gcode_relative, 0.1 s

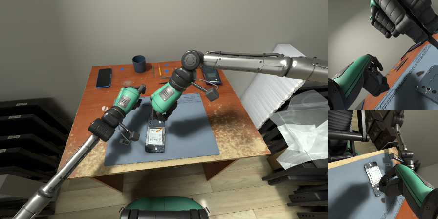R 426 -2 843, 11 -1 -99, -55 83 -7, 0, tips 13 38 124, 21 48 122, 4 54 123, -9 33 67, -19 34 62. L 549 96 824, 73 -26 -63, -52 38 -76, 10, tips 17 -29 107, 18 -65 108, 6 -43 74, -10 -40 66, -21 -40 60. Base. Head 0 44. Camera 148 0 1258, 60 0 -80, 0 -100 0

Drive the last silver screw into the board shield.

T1 G91 G1 X0.0 Y0.0 Z0.0 A0.0 B0.0 C0.0 S0.4
T2 G91 G1 X0.0 Y0.0 Z0.0 A0.0 B0.0 C0.0 S10.3
